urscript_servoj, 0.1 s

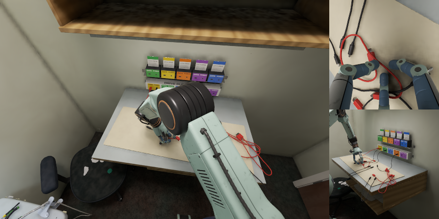R joints -39 54 85 149 -61 150, 431 239 848, 0 -51 -86, -1 86 -51, 22, tips 0 -19 146, 17 9 146, -17 10 147. Torso joints 306. Base. Head 8 50. Camera 46 221 1554, 64 9 -77, 14 -99 0
servoj([-0.6827, 0.9440, 1.4797, 2.6043, -1.0716, 2.6192])
rq_move(215)
set_thumb([0.000, -0.019, 0.146])
set_index([0.017, 0.009, 0.146])
set_middle([-0.017, 0.010, 0.147])
set_torso([0.306])
set_base([0.000, 0.000, 0.0000])
set_head([0.1411, 0.8713])

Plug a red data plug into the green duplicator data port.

servoj([-0.6824, 0.9555, 1.4736, 2.6024, -1.0652, 2.6220])
rq_move(213)
set_thumb([0.000, -0.020, 0.146])
set_index([0.017, 0.010, 0.146])
